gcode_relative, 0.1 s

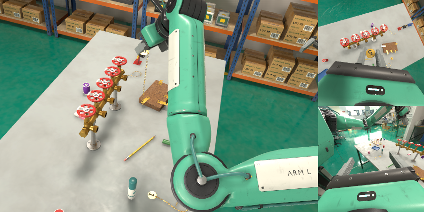R 442 -40 420, -19 97 -15, 97 21 10, 110. L 675 482 432, 60 11 -79, 22 -97 4, 29. Camera 82 850 852, 59 -45 -67, -51 -85 13

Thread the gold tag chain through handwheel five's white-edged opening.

T2 G91 G1 X5.8 Y21.0 Z7.4 A0.3 B-0.7 C-0.9 S22.3
